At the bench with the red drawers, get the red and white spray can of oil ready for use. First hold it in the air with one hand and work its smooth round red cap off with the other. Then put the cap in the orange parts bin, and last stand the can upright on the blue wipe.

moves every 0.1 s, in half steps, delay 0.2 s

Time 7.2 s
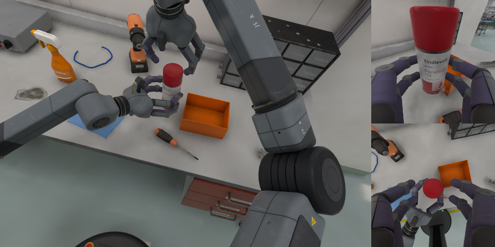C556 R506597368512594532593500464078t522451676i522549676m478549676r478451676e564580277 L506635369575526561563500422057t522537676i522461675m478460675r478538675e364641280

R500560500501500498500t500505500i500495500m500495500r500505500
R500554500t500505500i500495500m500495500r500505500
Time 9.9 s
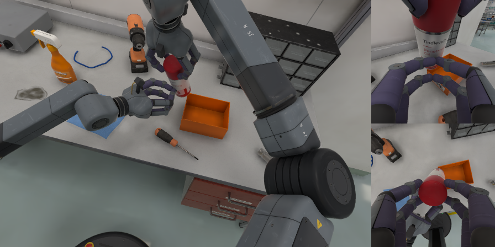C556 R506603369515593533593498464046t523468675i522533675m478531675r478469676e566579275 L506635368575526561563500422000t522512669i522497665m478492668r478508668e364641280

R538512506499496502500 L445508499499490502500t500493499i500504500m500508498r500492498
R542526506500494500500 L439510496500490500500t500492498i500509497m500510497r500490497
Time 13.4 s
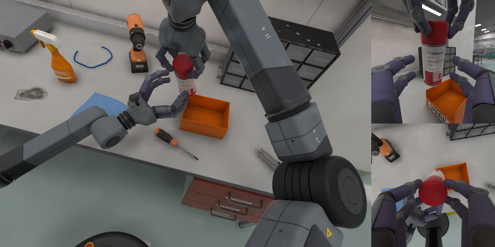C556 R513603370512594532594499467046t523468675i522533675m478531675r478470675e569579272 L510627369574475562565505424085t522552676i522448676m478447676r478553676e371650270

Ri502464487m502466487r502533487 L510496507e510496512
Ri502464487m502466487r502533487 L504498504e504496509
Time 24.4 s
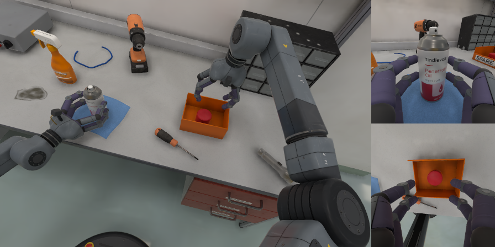C556 R545637371489599505598511484080t522451675i522549676m478549676r478451676e575588265 L437660369549504587587500451064t522540675i522458676m478458676r478540675e341644227

L499498497t500517500i500483500m500483500r500518500
L494496490t500513500i500487500m500487500r500514500
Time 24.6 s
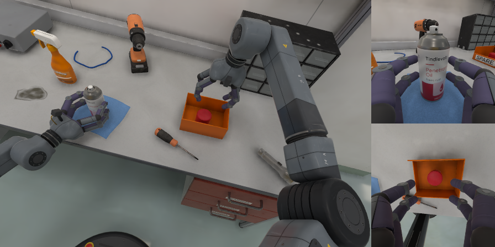C556 R545637371489599505598511484080t522451675i522549676m478549676r478451676e575588265 L437660369549504587587500451069t522544675i522456676m478455676r478543675e341644227

L489492478i500494500m500494500
L478486460t500502501
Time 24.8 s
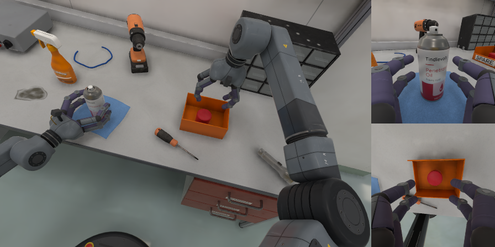C556 R545637371489599505598511484080t522451675i522549676m478549676r478451676e575588265 L437660368549504587587500451093t522556675i522444676m478444676r478555676e341643227

L469478442
L465466433
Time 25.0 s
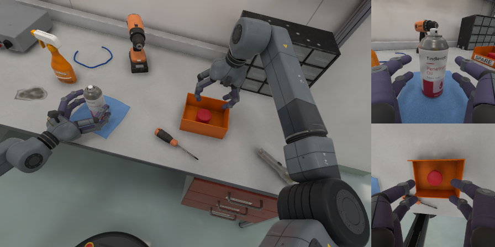C556 R545637371489599505598511484080t522451675i522549676m478549676r478451676e575588265 L435659365549504587587500451099t522559675i522441676m478441676r478559676e340642225

L464458430
L466456435
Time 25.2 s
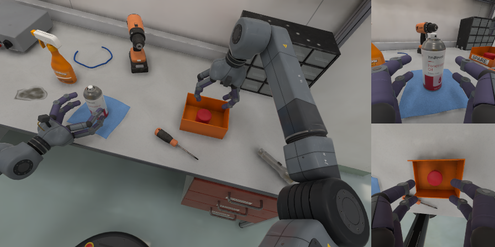C556 R545637371489599505598511484080t522451675i522549676m478549676r478451676e575588265 L431656359549505587587500451100t522560676i522441676m478440676r478559676e336638219

L470456444
L479466462
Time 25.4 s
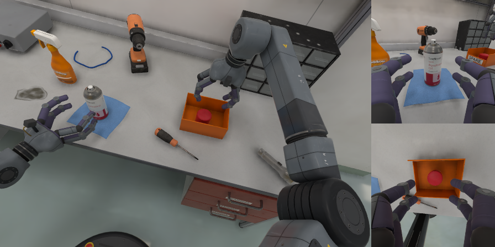C556 R545637371489599505598511484080t522451675i522549676m478549676r478451676e575588265 L427652351549505587587500451100t522560676i522441676m478440676r478559676e332632212

L489478478
L494488490
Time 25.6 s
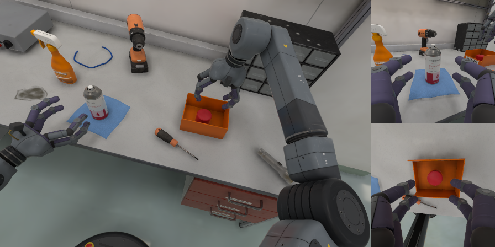C556 R545637371489599505598511484080t522451675i522549676m478549676r478451676e575588265 L424647345549505587587500451100t522560676i522441676m478440676r478559676e328625206

hold
L500500500
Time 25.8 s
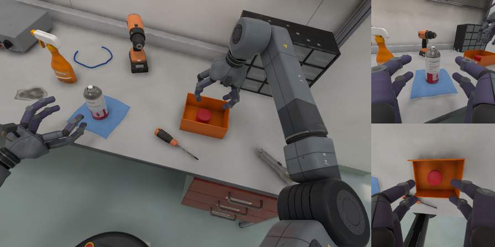C556 R545637371489599505598511484080t522451675i522549676m478549676r478451676e575588265 L423645344549505587587500451100t522560676i522441676m478440676r478559676e327622204

hold
hold
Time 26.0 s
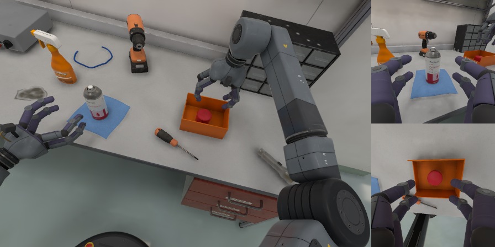C556 R545637371489599505598511484080t522451675i522549676m478549676r478451676e575588265 L423645344549504587587500451100t522560676i522441676m478440676r478559676e326621204

hold
hold
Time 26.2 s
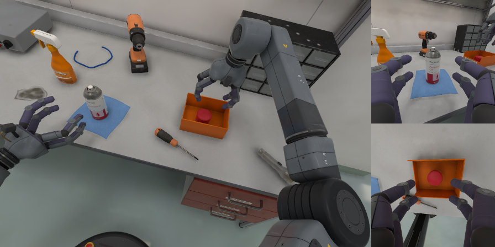C556 R545637371489599505598511484080t522451675i522549676m478549676r478451676e575588265 L423645344549504587587500451100t522560676i522441676m478440676r478559676e326622204

hold
hold
